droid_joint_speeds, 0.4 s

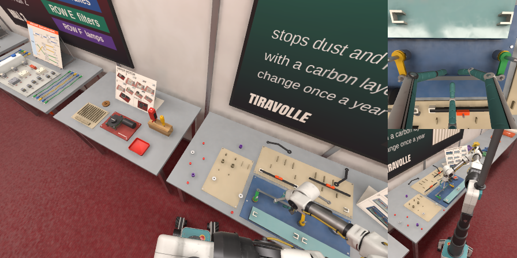R joints 3 95 -47 123 66 -50 1, 325 -496 47, 4 1 -100, 77 63 3, 34, tips 0 -24 199, 20 11 199, -21 12 200. Torso joints 476. Base. Camera 45 -3 1179, 55 8 -83, 13 -99 -1

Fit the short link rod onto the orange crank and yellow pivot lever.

[0.01, 0.04, 0.00, 0.02, 0.03, 0.01, -0.01, 0.80, 0.000, 0.000, 0.000, 0.000, 0.000, 0.000, 0.003, -0.002, -0.002, 0.000, 0.000, 0.000, 0.000]
